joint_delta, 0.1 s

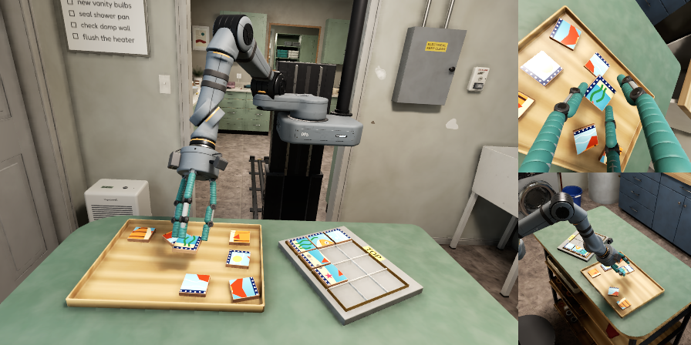R joints 90 -61 53 106 -39 -21 120, 559 -358 92, 59 -8 -80, 80 -10 60, 66. Torso joints 868. Base. Camera 1117 -240 475, -93 6 -37, 4 100 6

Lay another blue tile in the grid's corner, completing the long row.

R559361506488755523348497 T503 B500500500
